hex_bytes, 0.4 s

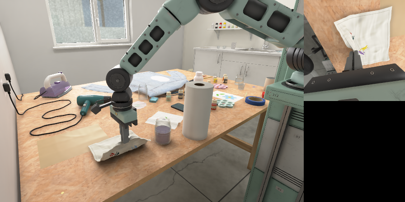R -98 350 523, 0 100 0, -59 0 81, 2. Camera 422, 0 37 93, 100 0 0

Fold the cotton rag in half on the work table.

7EBB287AC800800800F79
